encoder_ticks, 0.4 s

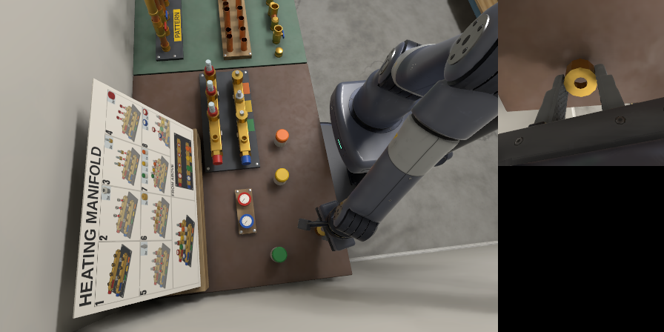R joints -57 43 103 0 34 46, 271 328 41, 0 0 -100, 20 -98 0, 34. Torso joints 519. Base. Camera 507 369 801, -6 -31 -95, -99 12 3
1398,2538,3221,2051,2435,2566,34,519,0,0,2048

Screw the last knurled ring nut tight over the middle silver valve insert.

1500,2394,3280,2047,2522,2231,25,519,0,0,2048
